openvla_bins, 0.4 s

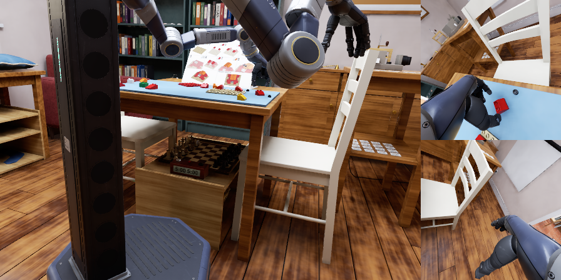R 360 -247 807, -6 95 30, 90 -8 42, 96, tips 15 -12 123, 21 106 124, 4 106 125, -13 107 122, -28 104 102. L 229 -256 1307, -6 95 30, -89 9 -45, 32, tips 15 -14 124, 15 -79 125, 7 -43 74, -10 -41 65, -21 -40 59. Base. Camera 912, 5 -95 -30

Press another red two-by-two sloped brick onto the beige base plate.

128 128 128 128 128 128 255 128 128 128 128 128 128 128 128 128 128 128 128 128 128 128 128 132 129 128 131 129 87 128 128 128 128 128 128 128 128 128 128 129 128 128 129 129 128 128 128
